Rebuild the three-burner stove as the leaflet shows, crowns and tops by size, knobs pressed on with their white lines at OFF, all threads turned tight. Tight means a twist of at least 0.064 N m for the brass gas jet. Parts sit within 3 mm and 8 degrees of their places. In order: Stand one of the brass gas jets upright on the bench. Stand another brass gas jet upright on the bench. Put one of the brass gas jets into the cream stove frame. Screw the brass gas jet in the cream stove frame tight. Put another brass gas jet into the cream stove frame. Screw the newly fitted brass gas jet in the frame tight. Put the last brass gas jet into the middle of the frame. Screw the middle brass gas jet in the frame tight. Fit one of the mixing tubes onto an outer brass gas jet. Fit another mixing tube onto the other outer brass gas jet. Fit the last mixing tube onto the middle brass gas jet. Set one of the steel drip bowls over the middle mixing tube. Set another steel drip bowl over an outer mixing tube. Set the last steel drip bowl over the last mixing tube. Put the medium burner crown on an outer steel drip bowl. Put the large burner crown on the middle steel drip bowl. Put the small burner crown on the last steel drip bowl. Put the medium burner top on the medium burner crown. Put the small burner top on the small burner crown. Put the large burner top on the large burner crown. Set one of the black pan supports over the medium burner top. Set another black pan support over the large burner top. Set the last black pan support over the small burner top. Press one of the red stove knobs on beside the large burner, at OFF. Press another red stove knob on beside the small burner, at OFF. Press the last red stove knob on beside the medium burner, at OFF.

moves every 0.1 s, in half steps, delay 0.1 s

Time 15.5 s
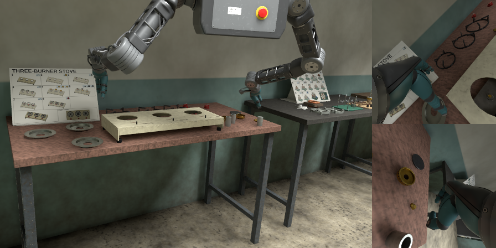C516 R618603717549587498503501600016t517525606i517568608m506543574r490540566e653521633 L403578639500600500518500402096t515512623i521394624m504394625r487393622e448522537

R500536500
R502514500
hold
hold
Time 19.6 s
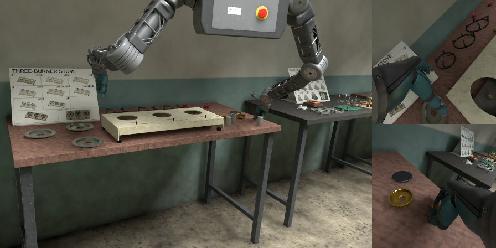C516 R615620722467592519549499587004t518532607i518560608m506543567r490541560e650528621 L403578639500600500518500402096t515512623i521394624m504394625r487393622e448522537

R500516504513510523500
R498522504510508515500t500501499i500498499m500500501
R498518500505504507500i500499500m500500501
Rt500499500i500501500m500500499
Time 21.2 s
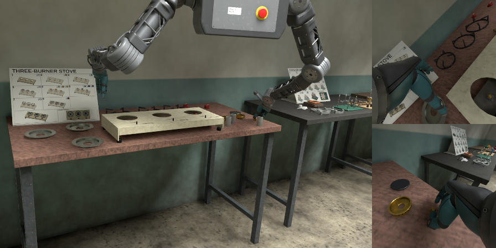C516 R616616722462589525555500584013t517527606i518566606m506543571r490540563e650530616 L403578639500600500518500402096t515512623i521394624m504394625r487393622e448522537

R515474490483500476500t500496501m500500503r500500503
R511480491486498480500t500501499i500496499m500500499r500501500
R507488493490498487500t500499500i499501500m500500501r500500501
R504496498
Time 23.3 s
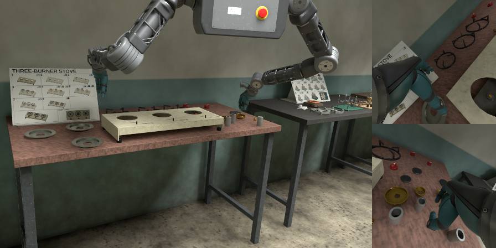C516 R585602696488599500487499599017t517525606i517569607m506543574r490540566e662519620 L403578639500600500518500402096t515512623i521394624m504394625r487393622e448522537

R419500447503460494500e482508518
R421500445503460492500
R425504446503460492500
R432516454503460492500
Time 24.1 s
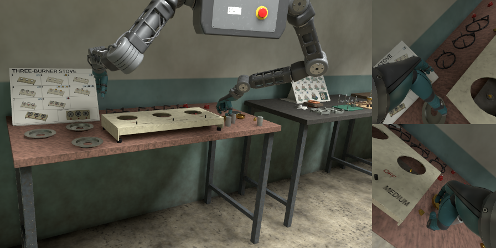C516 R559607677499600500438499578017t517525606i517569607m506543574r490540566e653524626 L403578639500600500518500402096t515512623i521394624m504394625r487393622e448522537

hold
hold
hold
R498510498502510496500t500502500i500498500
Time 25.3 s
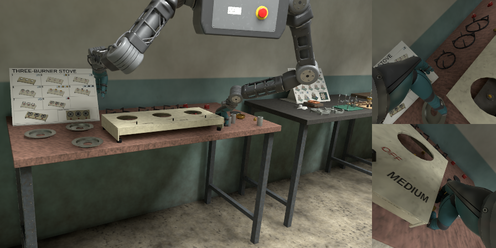C516 R558621676508600504451500587015t517525606i517568607m506543574r490540566e642534619 L403578639500600500518500402096t515512623i521394624m504394625r487393622e448522537

hold
Ri500501501
Rt501505500i501496501
hold
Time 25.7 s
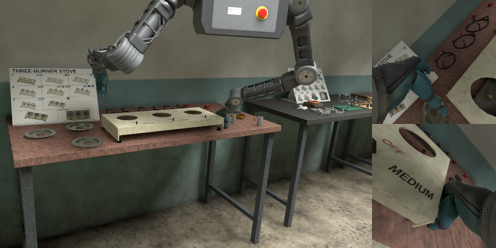C516 R558623676507600504451500587014t517526607i517568607m506543574r490540566e641534619 L403578639500600500518500402096t515512623i521394624m504394625r487393622e448522537

hold
Ri500495500
Rt500501500
Rt500502500i500496501
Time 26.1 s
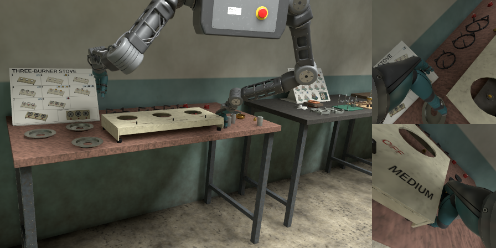C516 R558623676507600504451500587007t518530607i518562607m506543574r490540566e641534619 L403578639500600500518500402096t515512623i521394624m504394625r487393622e448522537

Ri500500501
Rt500500499i500499500m500500499r500500499
Rt500503498i500497498m500500497r500500497
hold
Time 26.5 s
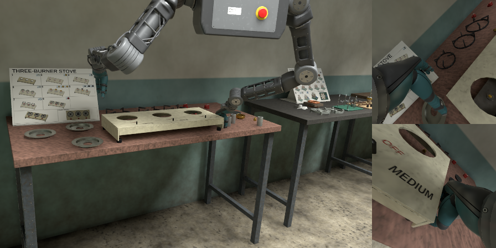C516 R558623676507600504451500587007t517531606i518561608m506543574r490540566e641534619 L403578639500600500518500402096t515512623i521394624m504394625r487393622e448522537

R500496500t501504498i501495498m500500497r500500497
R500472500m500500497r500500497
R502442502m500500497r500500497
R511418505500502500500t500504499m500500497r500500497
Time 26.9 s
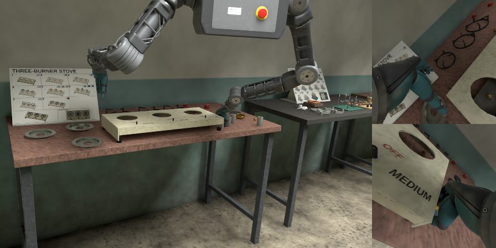C516 R558620676507600504451500587004t518533605i519559606m507543570r490540562e642534619 L403578639500600500518500402096t515512623i521394624m504394625r487393622e448523537

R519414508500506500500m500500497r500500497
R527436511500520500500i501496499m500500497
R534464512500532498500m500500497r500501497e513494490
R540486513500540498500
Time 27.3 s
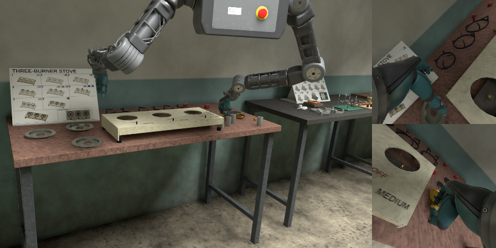C516 R562605678508600504459500591003t518533606i519559607m507543566r490540559e649530619 L403578639500600500518500402096t515512623i521394624m504394625r487393622e448522537

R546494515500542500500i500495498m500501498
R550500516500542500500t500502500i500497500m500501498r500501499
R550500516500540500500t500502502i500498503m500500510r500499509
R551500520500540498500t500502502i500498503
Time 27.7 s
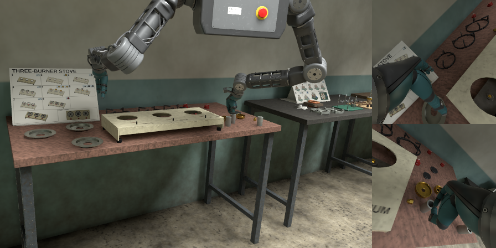C516 R571604680508600501486500599000t518537605i519554606m507544564r490542557e649530616 L403578639500600500518500402096t515512623i521394624m504394625r487393622e448522537

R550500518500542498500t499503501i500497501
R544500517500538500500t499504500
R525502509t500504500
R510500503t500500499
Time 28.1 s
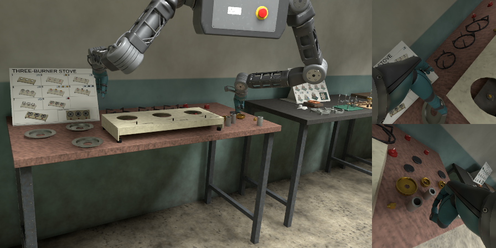C516 R580604684508600499513500599000t517540607i519552608m507543574r490540566e649531613 L403578639500600500518500402096t515512623i521394624m504394625r487393622e448522537

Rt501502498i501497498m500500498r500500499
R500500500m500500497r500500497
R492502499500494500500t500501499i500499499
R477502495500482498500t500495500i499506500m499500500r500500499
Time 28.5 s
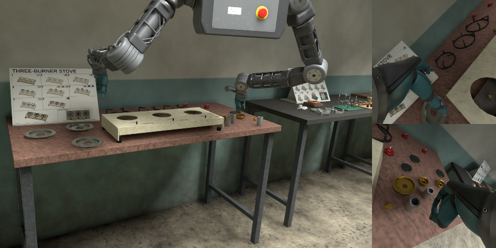C516 R581604684508600499513500599000t518540606i520551608m507543572r490540564e649531613 L403578639500600500518500402096t515512623i521394624m504394625r487393622e448522537

R465502492502470496500t500489501i498514500m499500502r500500502
R457502491502464496500t500488501i498515500r500500503
R456504489502462496500t500490502m500500502
R454502487502460496500t499495500
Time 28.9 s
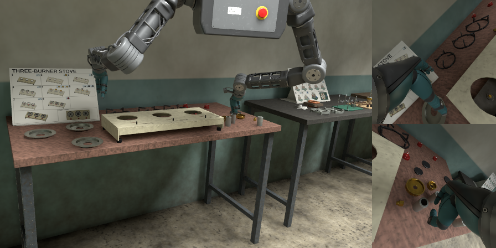C516 R574605682511599501493500600010t518529607i518565608m506543574r490540565e648531614 L403578639500600500518500402096t515512623i521394624m504394625r487393622e448522537

R454502487502460496500
R454502487502460496500t500500499
R454504489502460498500
R459508491502460496500e497494529
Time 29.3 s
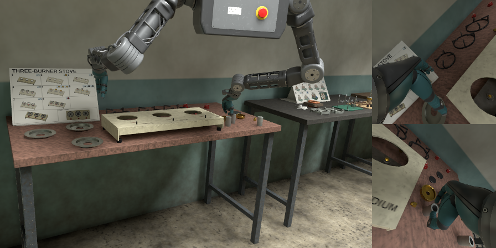C516 R565605680514599506466499594014t517526606i517567608m506543574r490540566e647531617 L403578639500600500518500402096t515512623i521394624m504394625r487393622e448522537

R465516492500464496500
R475530495502468496500
R483530494500478500500
R494520497500488500500
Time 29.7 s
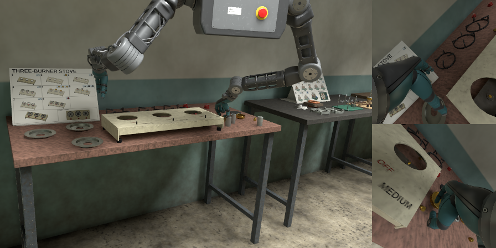C516 R559610679515598510444500583014t517527606i517567608m506543574r490540566e646531622 L403578639500600500518500402096t515512623i521394624m504394625r487393622e448522537

hold
hold
hold
R496518504500506500500
R495538509500510500500
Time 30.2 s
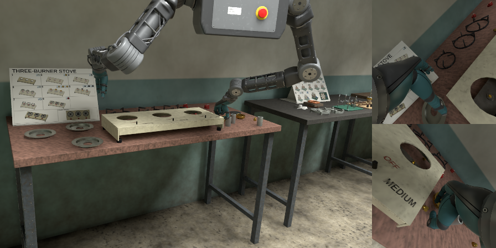C516 R558611679514598510442500581014t517527606i517567608m506543574r490540566e645531622 L403578639500600500518500402096t515512623i521394624m504394625r487393622e448522537

R493548507500510502500
R495542505
R498538504500502500500
R498532502
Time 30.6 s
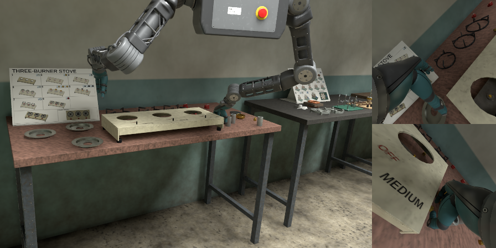C516 R557619680514599510446499584014t517527606i517567608m506543574r490540566e640534621 L403578639500600500518500402096t515512623i521394624m504394625r487393622e448522537

R500520500
R500508500
hold
Rt500505500i500496501
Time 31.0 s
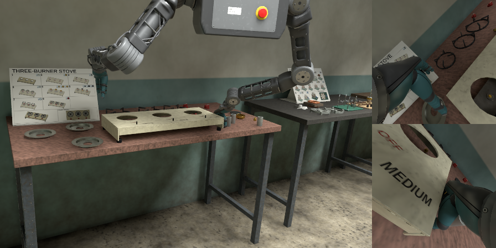C516 R557623680514599510446499584014t517527606i517567607m506543574r490540566e638535621 L403578639500600500518500402096t515512623i521394624m504394625r487393622e448522537

hold
Ri500496501
Ri500495500
Rt500501500i501495500
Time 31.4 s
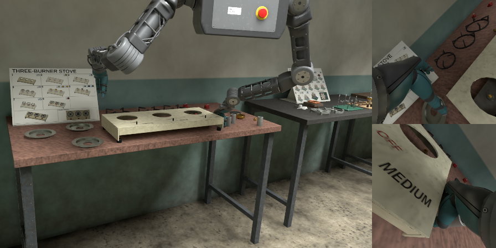C516 R557623680514599510446499584007t517531606i518564608m506543574r490540566e638535621 L403578639500600500518500402096t515512623i521394624m504394625r487393622e448522537

Rt500501500i500495500
Rt500498500i500499500
Rt500501499i500498499m500500499r500500499
R502502498t501503498i501497498m500500497r500500497
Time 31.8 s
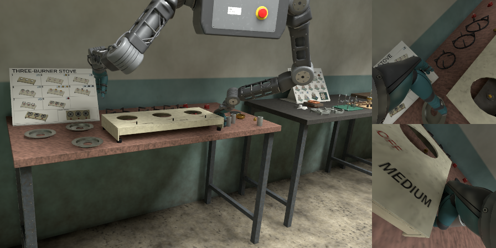C516 R557623680514599510446499584006t517531606i518561608m506543574r490540566e638535621 L403578639500600500518500402096t515512623i521394624m504394625r487393622e448522537

R502494498t501504498
R502486498t501504499i501496499m500500497r500500497
R500478500t500504499m500500497r500500497
R500472500i500496499m500500497
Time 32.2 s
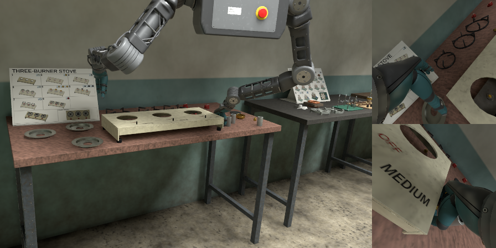C516 R557621680514599510446500584004t518532606i519559607m506543571r490540563e638535621 L403578639500600500518500402096t515512623i521394624m504394625r487393622e448522537

R505456495500502500500t500504498m500500497r500500497e525486505
R516442484500506500500t500504498i500496499m500500497r500500497
R540454461500514500500t500504498m500500497
R563480438500522500500m500500497r500501497
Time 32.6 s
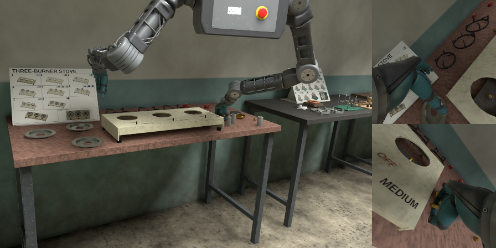C516 R559612678514599509449499586003t518533606i518559608m506543567r490540559e643532621 L403578639500600500518500402096t515512623i521394624m504394625r487393622e448522537

R583500436500530498500
R594504459500534500500i501495498m500501498
R596504497500538500500m500501498r500501499e543476473
R596504529500536500500e534476494
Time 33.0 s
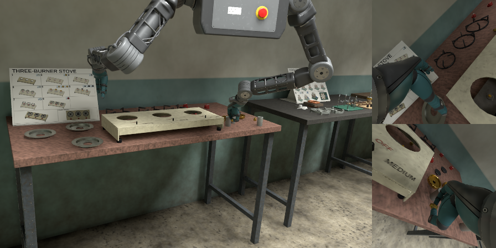C516 R576611668515599506467499594003t518533606i518559608m506544564r490541556e653529610 L403578639500600500518500402096t515512623i521394624m504394625r487393622e448522537

R585504558500534498500e519484510
R571508572500530498500
R545520561500524500500
R525532537500518500500
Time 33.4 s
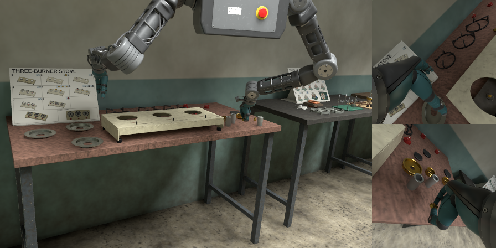C516 R592613679517599502489499599003t518533606i518559608m506544563r490542556e658525611 L403578639500600500518500402096t515512623i521394624m504394625r487393622e448522537

R510528513500510500500
hold
hold
hold
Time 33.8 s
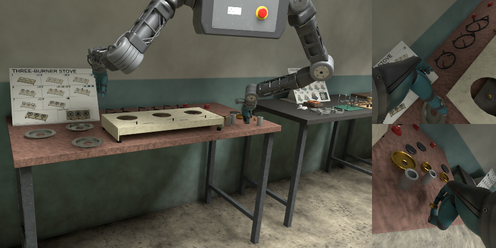C516 R594617682517599501496499600003t518533606i518559608m506544563r490542556e655527612 L403578639500600500518500402096t515512623i521394624m504394625r487393622e448522537

R500500500
R500510502
R500526504
R500534502
R498530500
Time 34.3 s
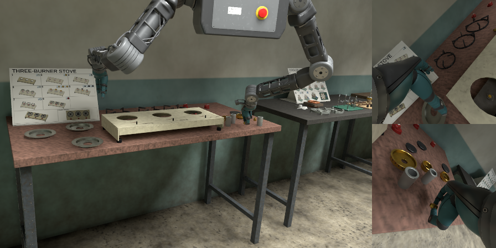C516 R594619683517599501496500600003t518533606i518559608m506544563r490542556e654528612 L403578639500600500518500402096t515512623i521394624m504394625r487393622e448522537

R500518500
R500508500
hold
hold
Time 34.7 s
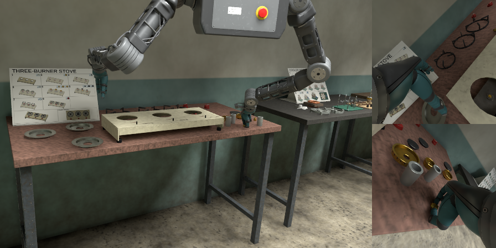C516 R594623683517599501496499600003t518534605i518559608m506544563r490542556e652530612 L403578639500600500518500402096t515512623i521394624m504394625r487393622e448522537

R500504500498488500500
R500502500498476498500
R502502500500470498500
R500502500500472500500t500502500i500496498m500501500r500501500
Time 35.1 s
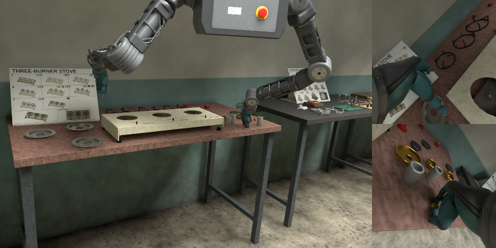C516 R594623683517599502488500599003t518534605i518559608m506544563r490542556e654528613 L403578639500600500518500402096t515512623i521394624m504394625r487393622e448522537

R502502498500482500500t500501500i500499500m500501500
Rt500499500i500501500m500499500r500499500
R500502498t500497500i500503500m500499500r500499500
Rt500494500i500505500
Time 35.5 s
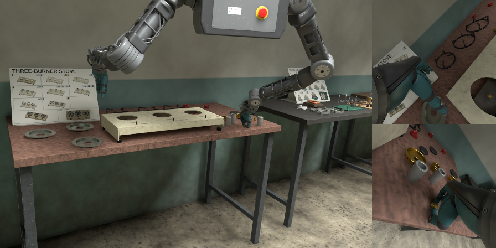C516 R594623683517598504475500597004t518534605i518560608m506545563r490543556e656526614 L403578639500600500518500402096t515512623i521394624m504394625r487393622e448522537

Rt499491502i499509500m500499505r500499504
Rt499494501i498510500m500500506r500499505
Ri498508500m500501507r500499505
R500500500500500498500i499505500m500500506r500499506
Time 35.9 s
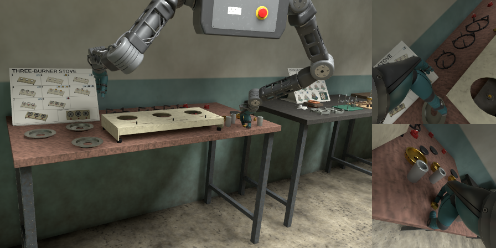C516 R594623683517598504475500597016t517525607i517569607m506543568r490541560e656526614 L403578639500600500518500402096t515512623i521394624m504394625r487393622e448522537

R500500500503500488500m500500505
R498500500505500477500r500500504e481512508
R496500498508500469500i500499500m500500502
R498498500508500463500i500498500
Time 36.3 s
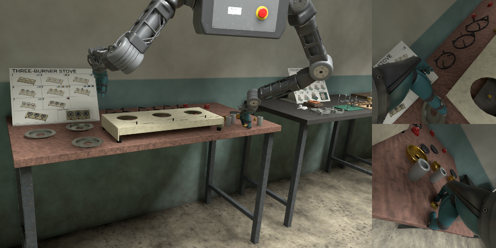C516 R594623683524597506475500597018t517525606i517572607m506544573r490540565e654528614 L403578639500600500518500402096t515512623i521394624m504394625r487393622e448522537

R498498500509500461500i500497500
R498498500509500461500
R498498498508500465500i500498500
R498498500507500471500
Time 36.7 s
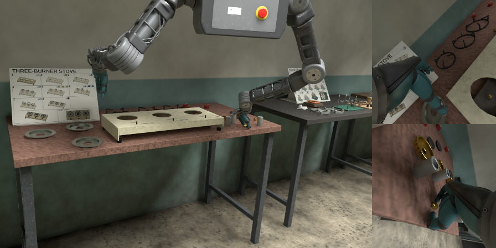C516 R595622683548587512475500597017t517525606i517570607m506543574r490540566e646532615 L403578639500600500518500402096t515512623i521394624m504394625r487393622e448522537

R498498500504498481500
R500500500
hold
hold
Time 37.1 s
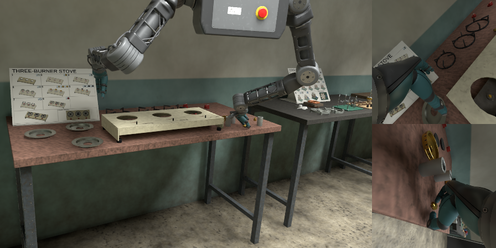C516 R595621683560579515475501597016t517525606i517569607m506543574r490540566e642534616 L403578639500600500518500402096t515512623i521394624m504394625r487393622e448522537

hold
R498504500502504500500
R498508500t501504500i501496500
R496508500502504502500
Ri501496501
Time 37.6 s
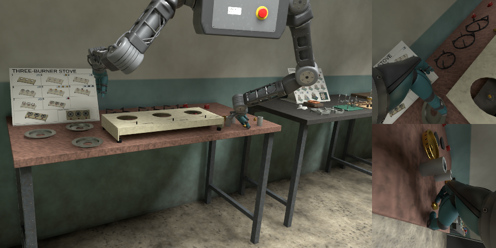C516 R595622683560579515477500597014t517526606i517567607m506543574r490540566e640535616 L403578639500600500518500402096t515512623i521394624m504394625r487393622e448522537

Rt500503500i500496500
Ri500496500
Ri500495500
Rt501502500
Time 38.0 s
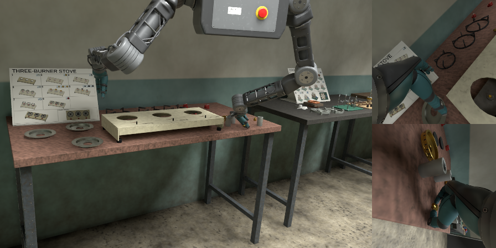C516 R595622684559579515477499597009t517530606i518564607m506543574r490540566e640535616 L403578639500600500518500402096t515512623i521394624m504394625r487393622e448522537

Rt501503500i501496500
Rt501503500i501496500
Ri501496500
Rt501500500i500499500
Rt501502498i500497498m500500497r500500498
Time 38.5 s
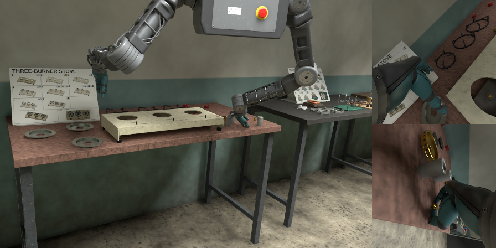C516 R594622684559579515477499597005t517532606i518561608m506543574r490540566e640535616 L403578639500600500518500402096t515512623i521394624m504394625r487393622e448522537

R501504494498500500500t501503498r500500497
R502494496497504510500t501504499i501495499m500500497
R502484498495508523500m500500497r500500497
R504482500494512533500i501496499m500500497r500500497
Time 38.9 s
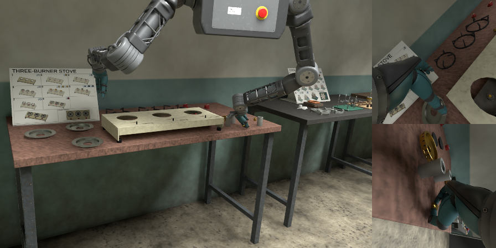C516 R594622683556582513479499598004t518533606i518560607m506543571r490540563e641535615 L403578639500600500518500402096t515512623i521394624m504394625r487393622e448522537

R502486502496512537500t500502499i500498499m500500497
R502492500496514537500i500499499m500500497r500501498e538480494
R502496500496514537500
R504496502496514539500t500501499m500501500
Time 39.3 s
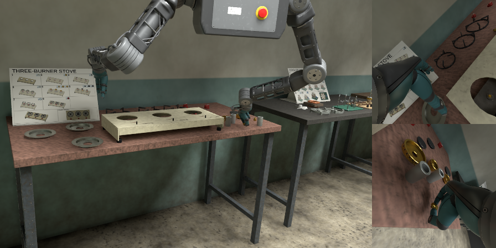C516 R594620683535593506488498599004t518533606i518560607m506544567r490541560e648532613 L403578639500600500518500402096t515512623i521394624m504394625r487393622e448522537

R502498500496514539500
R502498500496512539500
R502500500498512538500
R502500500500514538500
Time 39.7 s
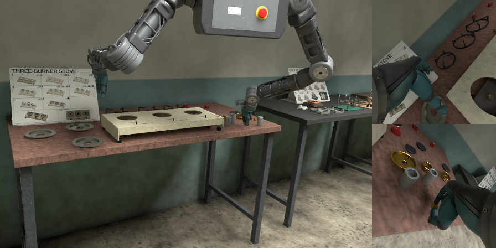C516 R593619683509600501497499600005t518533606i518561607m506544568r490541560e654528611 L403578639500600500518500402096t515512623i521394624m504394625r487393622e448522537

R502504498502514538500
R500504500504514538500
R502506500504514538500
R504506500504514538500
